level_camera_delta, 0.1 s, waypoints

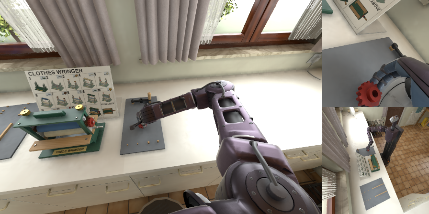R -102 524 374, 0 100 0, -47 0 88, 33, tips 13 16 104, 20 62 105, 5 62 105, -8 34 49, -18 33 44. Base. Head -28 46. Camera 563, 0 72 69, 100 0 0

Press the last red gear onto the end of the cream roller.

R490472497492507512485t501512498i499494499m500494499r500500500l500500500 B500500500 E501500
